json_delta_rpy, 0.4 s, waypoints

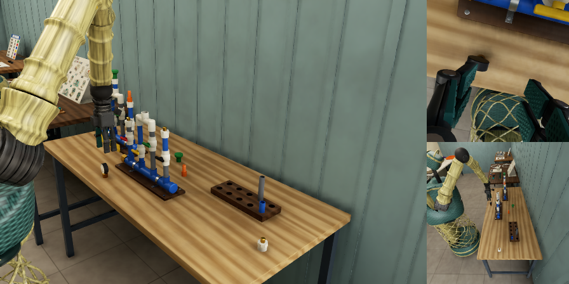R 561 92 158, 0 -1 -100, -23 -97 0, 61. Base. Camera -257 -1084 720, 74 57 -36, 62 -78 3

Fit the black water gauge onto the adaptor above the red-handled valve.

{"arm": {"position": {"x": 9.9, "y": 38.9, "z": -52.2}, "rotation": {"roll": 0.1, "pitch": 0.0, "yaw": -0.8}}}
